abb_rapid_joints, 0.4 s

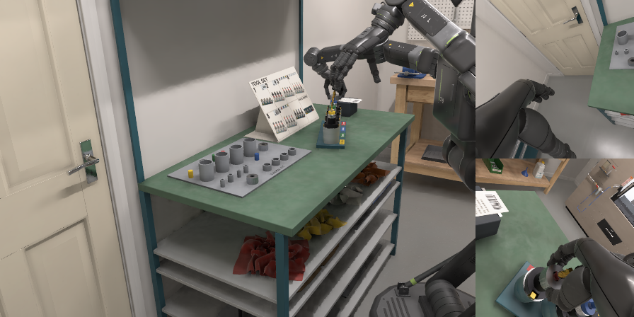R joints 103 57 -126 38 -81 115 -24, 370 -639 152, -1 -1 -100, -100 1 1, 32, tips 9 23 124, 26 68 125, 6 72 126, -11 43 56, -22 42 51. L joints 125 61 -80 111 86 -105 61, 407 290 423, 0 0 -100, -97 -25 0, 96, tips 15 12 123, 21 -106 124, 4 -106 125, -13 -107 122, -28 -104 102. Torso joints 338. Base. Camera 572 1453 668, 12 -92 -37, -99 -11 -5
T_ROB_R: MoveAbsJ [103.5,56.6,-125.5,38.3,-81.3,114.8,-24.0], vmax, fine, tool0;
T_ROB_R: g_MoveTo 32.0;
T_ROB_R: Set_thumb [9.0,23.1,123.6];
T_ROB_R: Set_index [25.9,68.3,125.5];
T_ROB_R: Set_middle [6.4,71.8,125.5];
T_ROB_R: Set_ring [-10.5,43.4,55.6];
T_ROB_R: Set_little [-22.1,41.8,50.6];
T_ROB_L: MoveAbsJ [124.8,60.7,-80.0,111.0,86.2,-104.5,60.7], vmax, fine, tool0;
T_ROB_L: g_MoveTo 96.0;
T_ROB_L: Set_thumb [15.1,12.0,123.1];
T_ROB_L: Set_index [21.1,-105.7,124.2];
T_ROB_L: Set_middle [4.0,-106.2,125.3];
T_ROB_L: Set_ring [-12.5,-106.9,121.5];
T_ROB_L: Set_little [-28.1,-104.4,102.2];
Set_torso [338.0];
Set_base [0.0,0.0,0.0];

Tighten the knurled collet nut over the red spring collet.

T_ROB_R: MoveAbsJ [110.6,62.9,-127.7,57.6,-92.3,109.3,-34.7], vmax, fine, tool0;
T_ROB_R: g_MoveTo 36.6;
T_ROB_R: Set_thumb [8.1,20.6,123.8];
T_ROB_R: Set_index [26.8,70.9,125.8];
T_ROB_R: Set_middle [4.6,75.1,125.8];
T_ROB_R: Set_ring [-10.8,43.7,55.4];
T_ROB_R: Set_little [-21.7,41.8,50.6];
T_ROB_L: MoveAbsJ [124.9,60.6,-80.0,111.0,86.3,-104.6,60.8], vmax, fine, tool0;
Set_base [0.1,0.0,0.0];
